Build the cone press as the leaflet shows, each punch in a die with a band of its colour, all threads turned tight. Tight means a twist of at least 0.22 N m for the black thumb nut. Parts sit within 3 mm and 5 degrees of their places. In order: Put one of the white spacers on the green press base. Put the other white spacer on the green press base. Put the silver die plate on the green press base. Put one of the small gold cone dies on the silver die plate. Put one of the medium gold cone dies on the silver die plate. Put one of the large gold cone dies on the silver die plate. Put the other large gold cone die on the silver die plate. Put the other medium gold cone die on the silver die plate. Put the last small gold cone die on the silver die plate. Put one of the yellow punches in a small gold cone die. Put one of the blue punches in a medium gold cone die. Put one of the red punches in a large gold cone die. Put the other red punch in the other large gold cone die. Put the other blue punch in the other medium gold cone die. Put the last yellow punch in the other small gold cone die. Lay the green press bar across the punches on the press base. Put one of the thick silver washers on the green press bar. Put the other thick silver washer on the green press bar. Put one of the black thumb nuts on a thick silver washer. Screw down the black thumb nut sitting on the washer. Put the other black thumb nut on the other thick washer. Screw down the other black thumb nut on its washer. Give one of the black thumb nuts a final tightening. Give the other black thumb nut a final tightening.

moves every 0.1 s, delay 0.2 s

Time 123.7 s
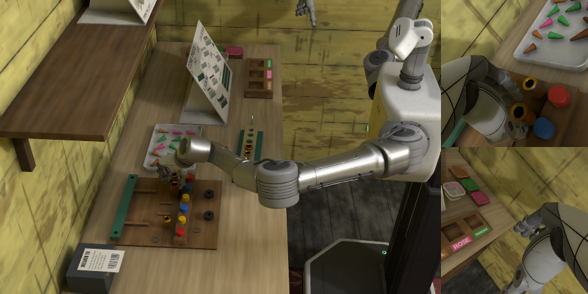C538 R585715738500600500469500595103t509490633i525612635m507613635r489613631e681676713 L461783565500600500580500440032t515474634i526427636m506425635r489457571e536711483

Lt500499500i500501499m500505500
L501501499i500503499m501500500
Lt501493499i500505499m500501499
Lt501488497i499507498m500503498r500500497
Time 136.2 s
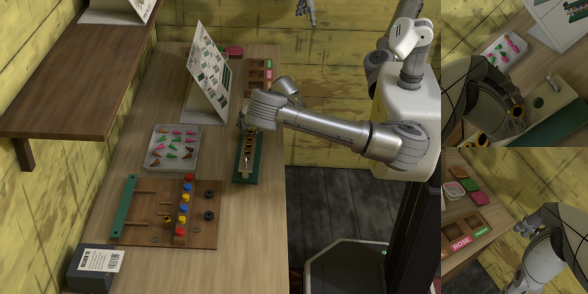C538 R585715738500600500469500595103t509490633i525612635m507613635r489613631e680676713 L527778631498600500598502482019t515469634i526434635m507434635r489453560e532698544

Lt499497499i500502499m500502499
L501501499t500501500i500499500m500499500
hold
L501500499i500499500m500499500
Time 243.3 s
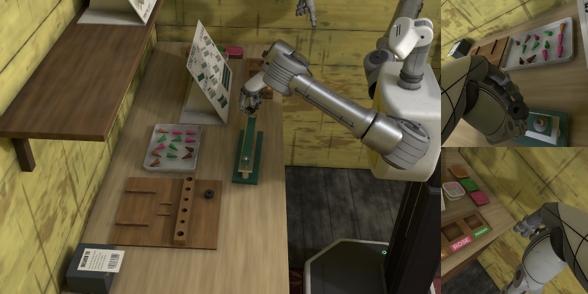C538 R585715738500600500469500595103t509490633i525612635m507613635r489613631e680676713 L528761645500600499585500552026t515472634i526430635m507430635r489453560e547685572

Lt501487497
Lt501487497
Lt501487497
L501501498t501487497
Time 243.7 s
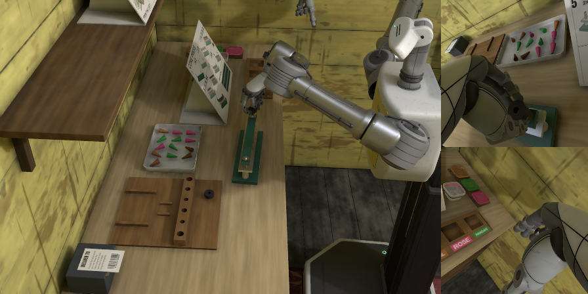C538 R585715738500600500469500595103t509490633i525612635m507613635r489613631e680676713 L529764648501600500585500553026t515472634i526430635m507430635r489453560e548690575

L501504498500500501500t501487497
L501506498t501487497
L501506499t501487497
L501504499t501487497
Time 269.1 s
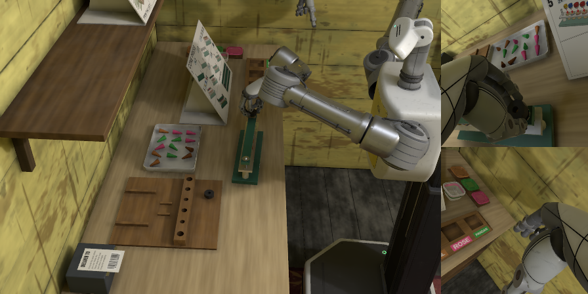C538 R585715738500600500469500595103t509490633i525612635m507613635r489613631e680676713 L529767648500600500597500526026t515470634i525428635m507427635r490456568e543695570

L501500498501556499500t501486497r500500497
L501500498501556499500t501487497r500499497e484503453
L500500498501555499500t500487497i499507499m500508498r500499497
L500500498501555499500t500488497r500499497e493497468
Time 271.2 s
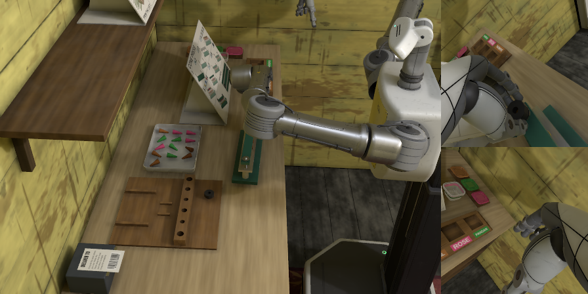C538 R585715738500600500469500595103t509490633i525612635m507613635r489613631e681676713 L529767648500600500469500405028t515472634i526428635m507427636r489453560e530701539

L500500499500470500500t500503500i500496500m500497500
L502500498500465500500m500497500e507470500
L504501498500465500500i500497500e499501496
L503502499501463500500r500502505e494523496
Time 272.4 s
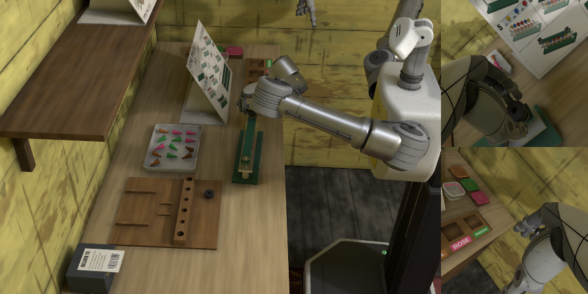C538 R585715738500600500469500595103t509490633i525612635m507613635r489613631e680676713 L529767648501600501599499485036t514475634i526423636m507423636r489456571e536695555

L502500499498451500500e526505544
L503501498499461500500e518515532
L503501498499477500500
hold
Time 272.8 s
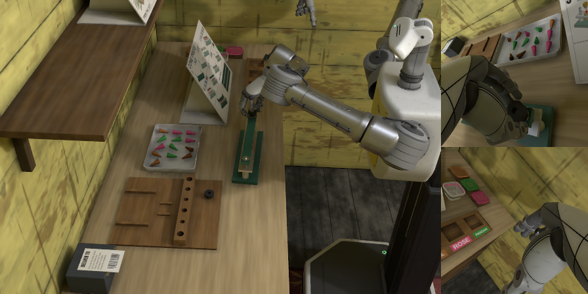C538 R585715738500600500469500595103t509490633i525612635m507613635r489613631e680676713 L529767649500600501579499562036t514475634i526423636m507423636r489457571e547698577

hold
hold
L501500499499501500500t500498500i500502500m500502500
L501500499499502500500t501495500i500505500m500506500e503496503
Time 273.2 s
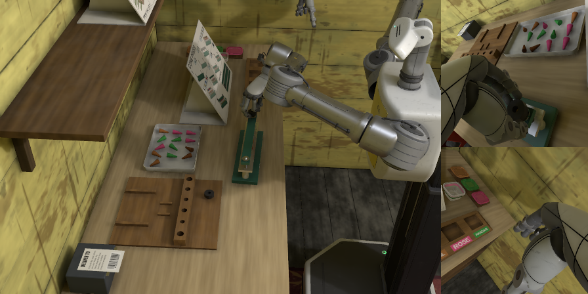C538 R585715738500600500469500595103t509490633i525612635m507613635r489613631e680676713 L529767648500600500574500567036t514475634i526423636m507423636r489457571e547700578

L501500499500503500500i500505500e503491502
L501501499500506500500t501496500i500506500m500501500e502490499
L502501499500518500500t501496500i499500500e494495490
L501500499500531500500t500497499i499503499m500504498
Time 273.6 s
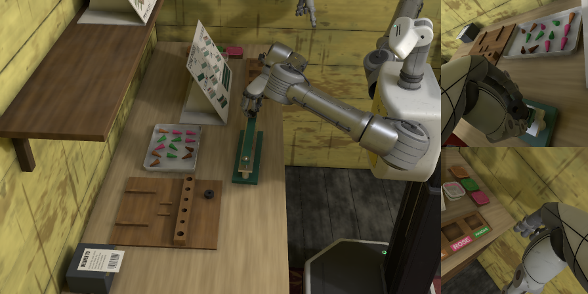C538 R585715738500600500469500595103t509490633i525612635m507613635r489613631e680676713 L529767648500600499577500563028t515471634i526427636m507426636r489457571e548697578

L501501499501543500500t500493498i499506498m500507498r500499498
L501501498501551500500t501489497i499509498m500510497r500500497
L501500498501555499500t501487496e478494455
L501500499500555499500t501487497r500500497
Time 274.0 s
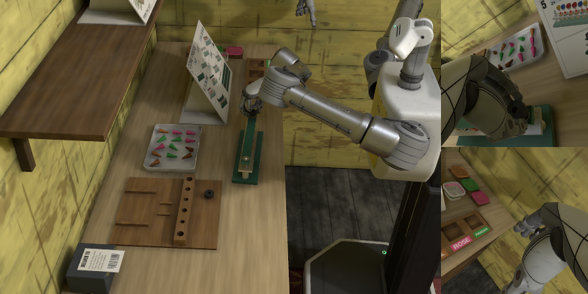C538 R585715738500600500469500595103t509490633i525612635m507613635r489613631e680676713 L529767648500600499600500510026t515470634i526428635m507427635r489456569e540695565

L502500499501555499500t501487497m500507498r500500497e482501453
L502500499501555499500t501487497r500500497
L502501499501555499500t501486497r500499497e489502462
L501501499501554499500t500487496r500499497
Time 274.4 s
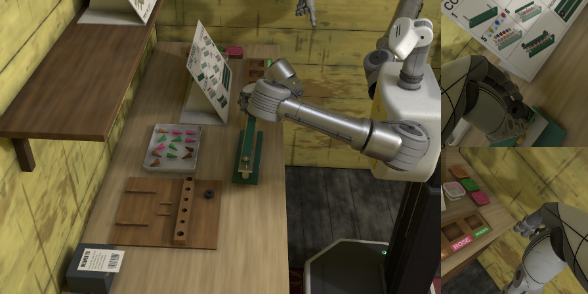C538 R585715738500600500469500595103t509490633i525612635m507613635r489613631e680676713 L529767648500600499582499443026t515470634i525428635m507427635r489457566e534694550

L501501499501548499500t500487496r500499497
L501501499501542499500t500487496r500499497
L500500499500538499500t500486497
L500500499500536500500t500486497r500499498
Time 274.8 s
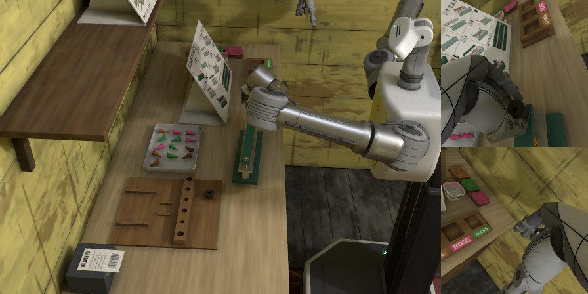C538 R585715738500600500469500595103t509490633i525612635m507613635r489613631e681676713 L529767648500600499514499401026t515470634i525429635m507428635r489455562e532692538

L501500499501534500500t500486496r500498499
L501500499501522500500t500486496
Lt500486496
Lt500486496
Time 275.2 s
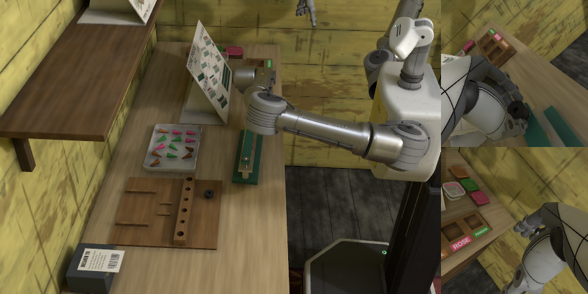C538 R585715738500600500469500595103t509490633i525612635m507613635r489613631e680676713 L529767648500600500472500404026t515471634i525429635m507429635r489454560e531697539

L501500499499500500500t500485496
Lt500485496
Lt500485496
Lt500489498i500504499m500504499
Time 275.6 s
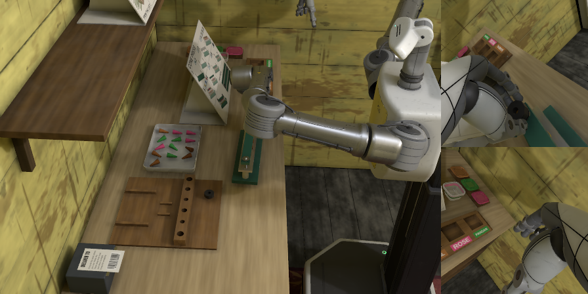C538 R585715738500600500469500595103t509490633i525612635m507613635r489613631e681676713 L529767648500600500469500405026t515471634i525429635m507428635r489453560e530700539

L501500499500501500500t500496500i500501500m500501500
L501500499500502500500t500501500i500499500m500499500
hold
L501501499500497501500i500499500m500499500
L501501499500484501500t500501500i500499500m500499500
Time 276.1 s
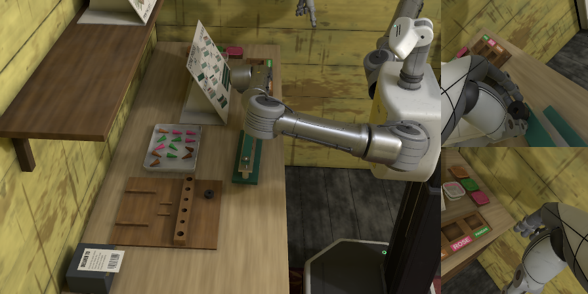C538 R585715738500600500469500595103t509490633i525612635m507613635r489613631e681676713 L529767648500600500468500405028t515472634i526429636m507428636r489453560e530701539

L500500499500471500500t500503500i500497500m500497500
L502500498500465500500e508467501
L504501498500465500500i500497500m500497500r500501502e501495498
L503501499500465500500t500500499r500502505e495519497
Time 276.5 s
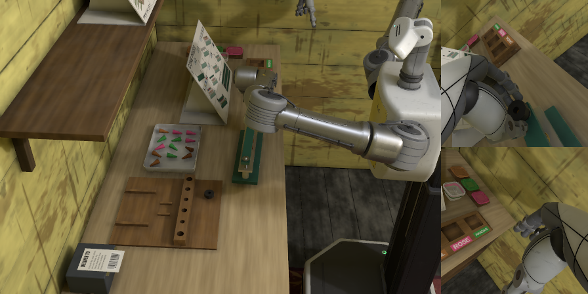C538 R585715738500600500469500595103t509490633i525612635m507613635r489613631e681676713 L529767648500600499489499401031t515474634i526427635m507426636r489453560e532693539

L500501499501457500500t500499500r500503507
L500501499501448501500i500499500r500502507
L502500500500444501500r500501505
L503500501500443501500r500500504e513496544
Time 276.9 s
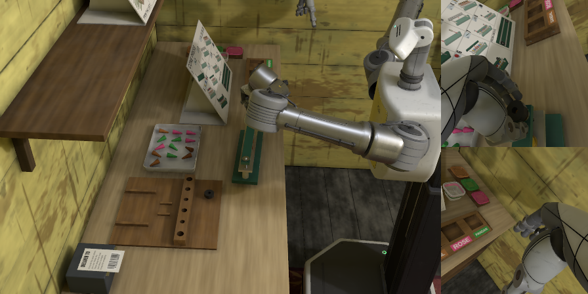C538 R585715738500600500469500595103t509490633i525612635m507613635r489613631e680676713 L529767648501600499543498410035t514475634i526424635m507423636r489455565e531696538

L502500500499443501500e520486551
L501500499499442501500
L501501499499443501500e525499553
L501501499498444501500
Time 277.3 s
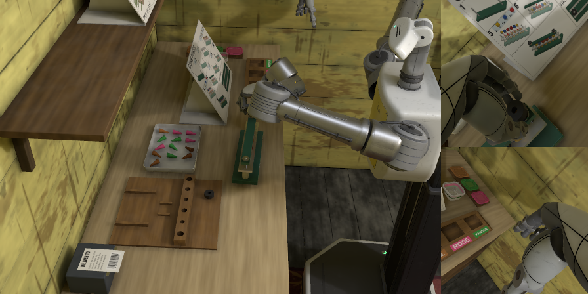C538 R585715738500600500469500595103t509490633i525612635m507613635r489613631e680676713 L529767648501600501596499471035t514475634i526423636m507423636r489456571e536695554

L502501498498449500500e528501547
L503500499498458500500e521513535
L503500498499474500500
L502502497499489500500
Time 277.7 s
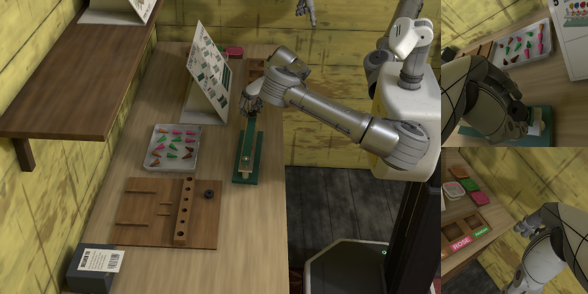C538 R585715738500600500469500595103t509490633i525612635m507613635r489613631e680676713 L529767648500600501588499548035t514475634i526423636m507423636r489456571e545696573

hold
hold
L501500499500501500500t500499500i500501500m500502500
L501500499500502499500t501496500i500505500m500505500e502494500
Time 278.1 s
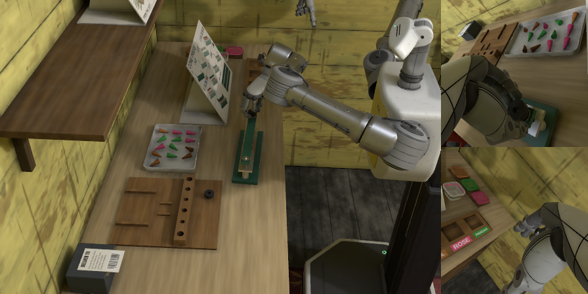C538 R585715738500600500469500595103t509490633i525612635m507613635r489613631e680676713 L529767648500600500574500567035t514475634i526423636m507423636r489456571e547700578

L501500498500504499500m500506500e503489502
L501500498500507500500t501496500i500505500m500506500
L501500499500517500500t501496500i500501500m500506500
L501500499500530500500t500497499i499503499m500502499
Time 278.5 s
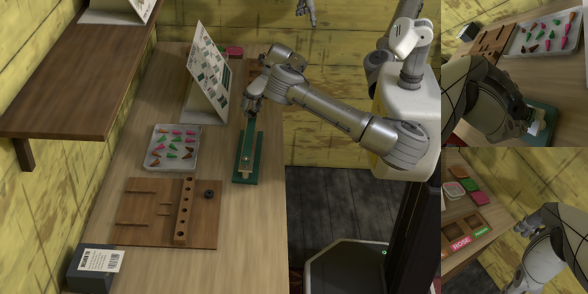C538 R585715738500600500469500595103t509490633i525612635m507613635r489613631e680676713 L529767648501600500576500565029t515472634i526427636m507427636r489456571e548697578

L501500499501543500500t500492498i499505499m500504498r500500498
L501501499501551500500t501487497i499508498m500506497r500500497
L501500498501555499500t501487497
L501500499500555499500t501486496i499508498m500508497r500500497
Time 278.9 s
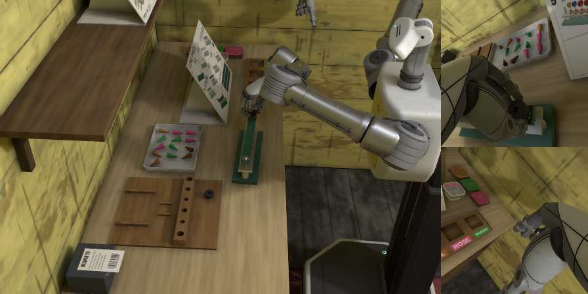C538 R585715738500600500469500595103t509490633i525612635m507613635r489613631e680676713 L529767648500600499596500529027t515471634i525428636m507429636r489456571e543695569

L501500499501555499500t501487496r500500497e482502453
L502500499501555499500t501487496
L502501498501556499500t501486497r500499497e489502460
L502501498501554499500t500487497r500499497
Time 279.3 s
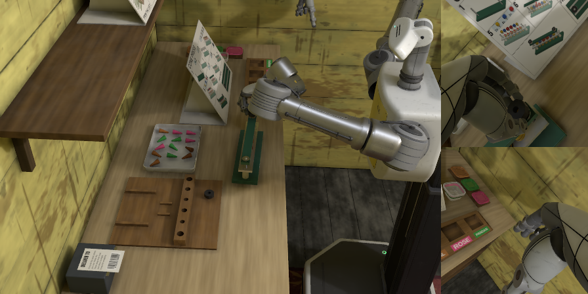C538 R585715738500600500469500595103t509490633i525612635m507613635r489613631e680676713 L529767648500600499587499451025t515470634i526428635m507429635r489456567e534694550

L502501498501548499500t500487497
L502500499501541499500t500487497i499509498r500499497
L501500499500537499500t500487497
L501500499500536499500t500487497r500499498
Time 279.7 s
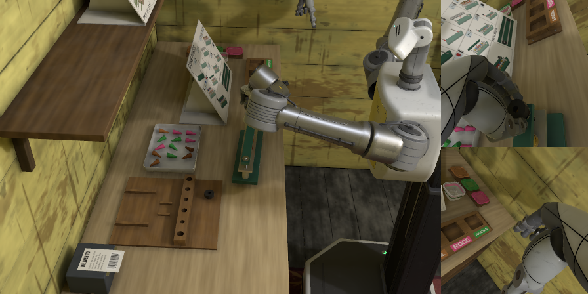C538 R585715738500600500469500595103t509490633i525612635m507613635r489613631e681676713 L529767647499600499521499402025t515469634i526428636m507429636r489455563e532692537

L502500499500534499500t500487496
L502500498500522499500t500486496i499508498r500499499
L502500498500509499500t500486496
Lt500486497
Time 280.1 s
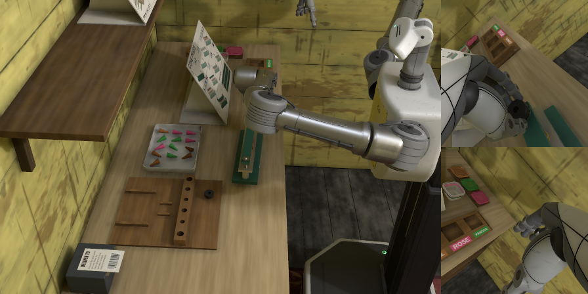C538 R585715738500600500469500595103t509490633i525612635m507613635r489613631e681676713 L529767648500600499476499403025t515470634i526429636m507429635r489454561e531698539

Lt500486497
Lt500490497i499506498m500505498
Lt500496499i500502499m500502499
L502500498500501501500t500500499i500499500m500499500
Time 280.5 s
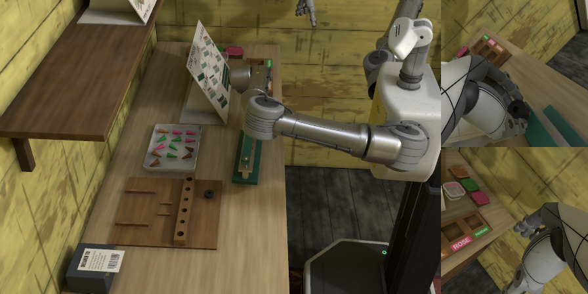C538 R585715738500600500469500595103t509490633i525612635m507613635r489613631e681676713 L529767648501600500469500405025t515470634i526429636m507429635r489453560e530701539

Lt500501500
L502500498500497500500i500499500m500499500
L501501499499484500500t500501500i500499500m500499500
L501501499499471501500t500502500i500497500m500497500e509459502
L502500499500465501500t499504500i500496500m500496500e509462502
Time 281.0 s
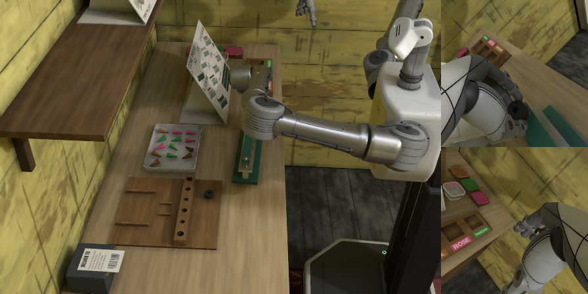C538 R585715738500600500469500595103t509490633i525612635m507613635r489613631e681676713 L529767648501600500472500404029t515472634i526427636m506427636r489453560e531698539

L503500499500464501500m500497500e501494497
L502501499500464501500t500501500r500502504e494521496
L500502499501457501500r500503507
L500501500501449501500r500503507
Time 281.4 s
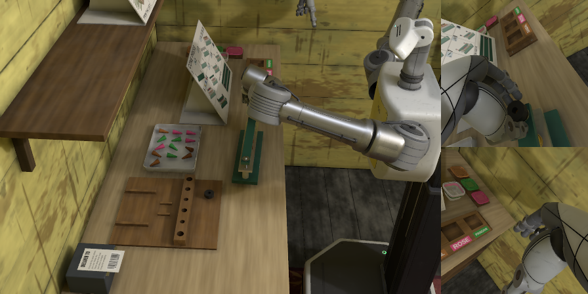C538 R585715738500600500469500595103t509490633i525612635m507613635r489613631e680676713 L530767648501600498515498401036t514475634i526423636m506424636r489453560e532691538

L502500501501444501500r500501506e508501534
L503500501500443501500r500500504
L502500501499443502500r500500503e520486551
L501500500499443502500
